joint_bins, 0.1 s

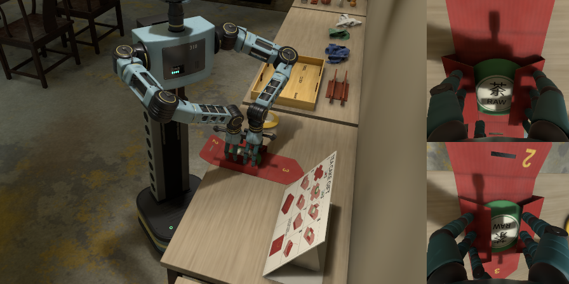R joints 78 -1 -110 83 -89 59 133, 344 118 65, -15 19 -97, -61 75 25, 78, tips 19 -47 131, 19 47 131, -19 47 131, -19 -47 131. L joints 68 50 -99 110 -114 71 14, 397 183 49, 0 0 -100, 62 -78 0, 112, tips 18 66 131, 19 -66 131, -19 -66 131, -19 66 131. Torso joints 771. Base. Camera 1393 -669 1157, -65 42 -63, 53 85 2

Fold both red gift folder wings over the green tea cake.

136 131 127 142 123 132 131 177 128 128 128 128 128 128 128 128 128 128 128 128 128 128 128 128 128 128 128 255 128 128 128 128 128 128 128 128 128 128 128 128 128 128 128 128
